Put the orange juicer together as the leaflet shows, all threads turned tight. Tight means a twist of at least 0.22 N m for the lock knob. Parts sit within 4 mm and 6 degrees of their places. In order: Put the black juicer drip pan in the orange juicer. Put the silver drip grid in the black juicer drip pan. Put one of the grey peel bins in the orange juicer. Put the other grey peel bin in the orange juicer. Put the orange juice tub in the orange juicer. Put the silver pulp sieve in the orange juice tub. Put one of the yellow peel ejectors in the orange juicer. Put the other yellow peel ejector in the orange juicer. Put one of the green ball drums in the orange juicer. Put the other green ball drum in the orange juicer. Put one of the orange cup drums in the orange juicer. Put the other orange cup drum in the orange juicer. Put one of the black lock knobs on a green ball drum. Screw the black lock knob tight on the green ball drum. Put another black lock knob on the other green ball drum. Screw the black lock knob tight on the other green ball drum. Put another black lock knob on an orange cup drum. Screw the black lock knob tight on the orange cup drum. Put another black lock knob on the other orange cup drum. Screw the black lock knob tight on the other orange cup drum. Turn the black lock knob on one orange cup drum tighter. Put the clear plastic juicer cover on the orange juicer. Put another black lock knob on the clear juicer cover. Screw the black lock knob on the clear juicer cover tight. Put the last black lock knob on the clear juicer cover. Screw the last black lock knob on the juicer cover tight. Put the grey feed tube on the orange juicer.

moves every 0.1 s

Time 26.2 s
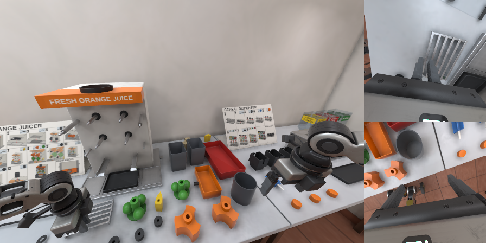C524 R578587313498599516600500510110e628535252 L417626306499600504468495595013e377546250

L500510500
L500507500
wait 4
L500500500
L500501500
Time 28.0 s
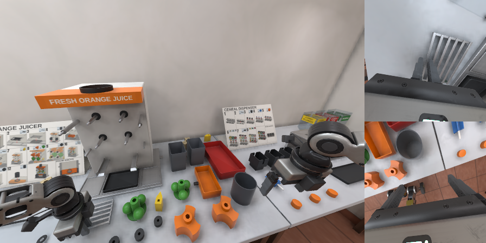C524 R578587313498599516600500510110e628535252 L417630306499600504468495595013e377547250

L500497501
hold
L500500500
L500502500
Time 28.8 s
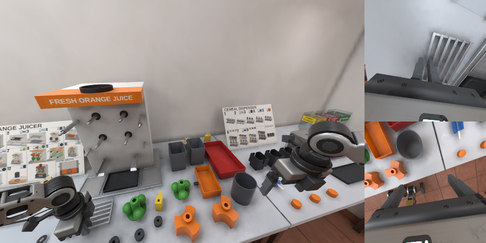C524 R578587313498599516600500510110e628535252 L417630306499600504468495595013e377547251

hold
hold
hold
L500500500500500501487
hold
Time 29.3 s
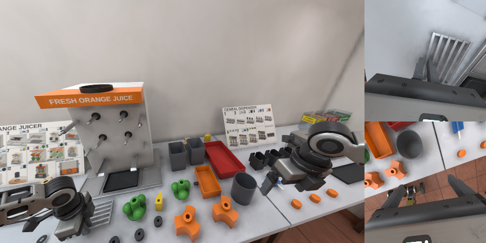C524 R578587313498599516600500510110e628535252 L417631306498600505468495595005e377548251

hold
hold
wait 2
L500484501
L501470504500501500500
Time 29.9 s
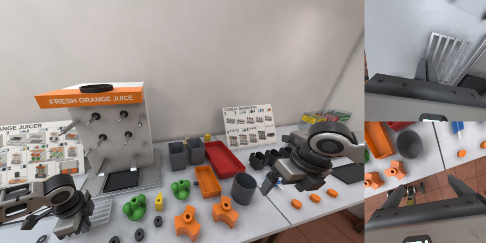C524 R578587313498599516600500510110e629535252 L417626306498600505469495595005e377547250

L507470517501502500500
L512481531500502500500
L516489541500503500500e518498536
L518493545501504500500
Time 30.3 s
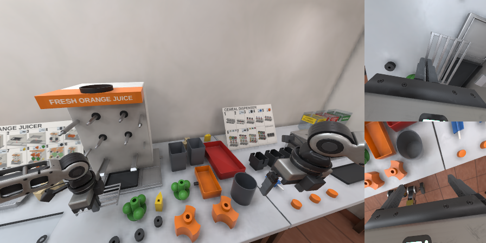C524 R578587313498599516600500510110e629535252 L422619320498600504473495596005e381545259

L519496543501504500500
L518499540501503500500
L513502537501502501500
L507505533
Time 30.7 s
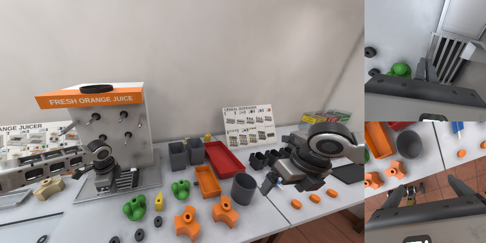C524 R578588313498599516600500510110e628535252 L429619337498600505477495597005e392547274

L502505528
L500505523
L499503514
L500501505500500500500
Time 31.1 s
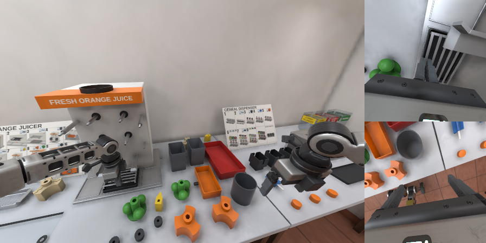C524 R578588313498599516600500510110e628535252 L429621345498600505476495597005e398549280

L500500501
hold
hold
hold
L500505499
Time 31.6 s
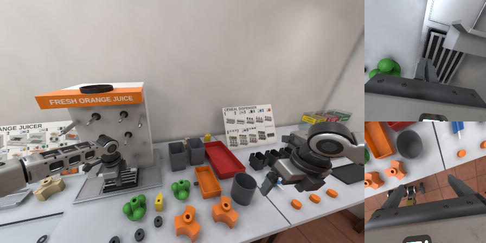C524 R578588313498599516600500510110e628535252 L429621345498600505477495597005e399549280

L500511499
L500512500
L500508500
L499506500500501499500
